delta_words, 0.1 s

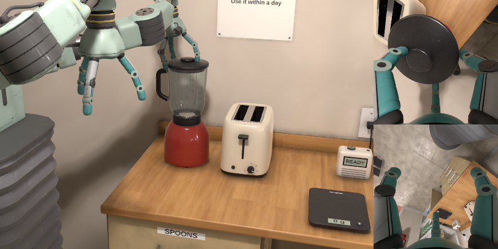R -173 312 996, 0 100 0, 24 0 97, 142, tips 0 -82 147, 71 41 147, -71 41 147. L -26 384 1651, 17 99 0, -68 12 -72, 106, tips 0 58 147, 59 -34 146, -50 -29 147. Camera 753, 0 35 94, 100 -1 0

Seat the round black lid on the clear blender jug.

R right 0 tipaway 0 L right 1 down 2 tipaway 0 open 7t500506500i503498501m494496500
